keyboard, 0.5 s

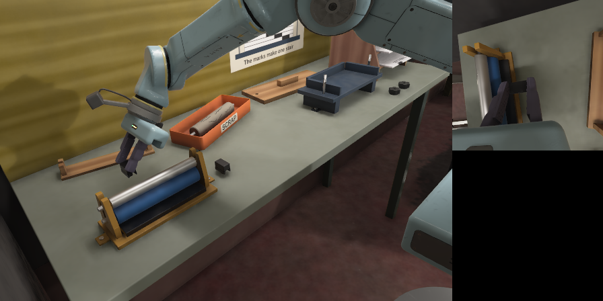R -226 324 530, -48 76 -43, -66 0 75, 30. Camera 410, -4 52 86, 100 7 0

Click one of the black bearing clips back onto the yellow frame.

> a11 r48 s85 x29
